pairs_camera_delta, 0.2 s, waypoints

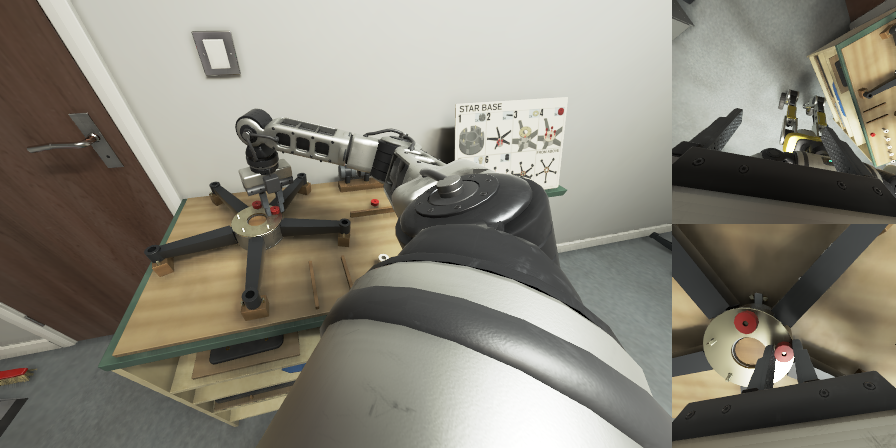R -164 -41 596, 0 74 67, 85 -35 39, 25. L -338 81 -142, 0 74 67, 50 -58 64, 110. Base. Head -60 42. Camera 450, 0 -74 -67

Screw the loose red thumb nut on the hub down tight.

R: position x=+1 y=+1 z=-2 rotation rx=+0.0 ry=+10.4 rz=+9.0 grip=-25 | L: position x=+0 y=+0 z=+0 | base forward=+0 left=+0 turn_left=+0.0 | head pan=+0.1 tilt=+0.0
